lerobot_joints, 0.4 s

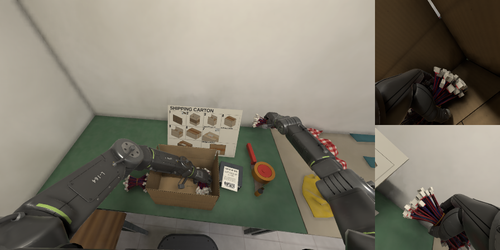R joints 40 41 -39 55 38 -28 20, 671 -423 992, 27 -4 -96, 95 -14 27, 12, tips 12 23 105, 18 48 105, 3 47 105, -10 56 102, -23 70 91. L joints 60 2 -133 55 -8 16 72, 398 -70 807, 0 -8 -100, 7 99 -8, 51, tips 13 -7 104, 18 -71 105, 3 -72 105, -10 -71 102, -23 -74 92. Torso joints 916. Base. Camera 131 1 1585, 66 1 -75, 2 -100 0
{"right_j1.pos": 40.0, "right_j2.pos": 40.9, "right_j3.pos": -39.1, "right_j4.pos": 55.4, "right_j5.pos": 37.6, "right_j6.pos": -28.0, "right_j7.pos": 20.0, "right_grip.pos": 15, "right_thumb_x.pos": 12.5, "right_thumb_y.pos": 23.4, "right_thumb_z.pos": 104.7, "right_index_x.pos": 18.1, "right_index_y.pos": 48.0, "right_index_z.pos": 105.3, "right_middle_x.pos": 3.4, "right_middle_y.pos": 47.4, "right_middle_z.pos": 104.7, "right_ring_x.pos": -10.4, "right_ring_y.pos": 55.9, "right_ring_z.pos": 101.9, "right_little_x.pos": -22.6, "right_little_y.pos": 69.8, "right_little_z.pos": 91.5, "left_j1.pos": 59.7, "left_j2.pos": 1.5, "left_j3.pos": -132.8, "left_j4.pos": 55.2, "left_j5.pos": -7.8, "left_j6.pos": 16.0, "left_j7.pos": 71.6, "left_grip.pos": 64, "left_thumb_x.pos": 12.6, "left_thumb_y.pos": -7.5, "left_thumb_z.pos": 104.5, "left_index_x.pos": 17.6, "left_index_y.pos": -71.0, "left_index_z.pos": 105.2, "left_middle_x.pos": 3.3, "left_middle_y.pos": -71.8, "left_middle_z.pos": 105.3, "left_ring_x.pos": -10.2, "left_ring_y.pos": -70.8, "left_ring_z.pos": 102.0, "left_little_x.pos": -23.3, "left_little_y.pos": -73.7, "left_little_z.pos": 91.8, "t1.pos": 916.3, "forward.pos": 0.0, "left.pos": 0.0, "turn_left.pos": 0.0}

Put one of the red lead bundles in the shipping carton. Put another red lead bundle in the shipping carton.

{"right_j1.pos": 40.0, "right_j2.pos": 40.9, "right_j3.pos": -39.1, "right_j4.pos": 55.5, "right_j5.pos": 37.6, "right_j6.pos": -28.0, "right_j7.pos": 20.0, "right_grip.pos": 13, "right_thumb_x.pos": 12.4, "right_thumb_y.pos": 24.6, "right_thumb_z.pos": 104.5, "right_index_x.pos": 18.1, "right_index_y.pos": 47.7, "right_index_z.pos": 105.2, "right_middle_x.pos": 3.4, "right_middle_y.pos": 46.8, "right_middle_z.pos": 104.9, "right_ring_x.pos": -10.4, "right_ring_y.pos": 56.0, "right_ring_z.pos": 101.6, "right_little_x.pos": -22.6, "right_little_y.pos": 69.5, "right_little_z.pos": 91.5, "left_j1.pos": 63.9, "left_j2.pos": 2.3, "left_j3.pos": -134.8, "left_j4.pos": 60.9, "left_j5.pos": -7.1, "left_j6.pos": 14.0, "left_j7.pos": 74.3, "left_grip.pos": 64, "left_thumb_x.pos": 12.4, "left_thumb_y.pos": -7.6, "left_thumb_z.pos": 104.5, "left_index_x.pos": 17.6, "left_index_y.pos": -71.6, "left_index_z.pos": 105.2, "left_middle_x.pos": 3.3, "left_middle_y.pos": -73.0, "left_middle_z.pos": 105.3, "left_ring_x.pos": -10.2, "left_ring_y.pos": -71.0, "left_ring_z.pos": 102.0, "left_little_x.pos": -23.3, "left_little_y.pos": -72.7, "left_little_z.pos": 91.8, "t1.pos": 916.4, "forward.pos": 0.2, "left.pos": 0.0, "turn_left.pos": 0.0}
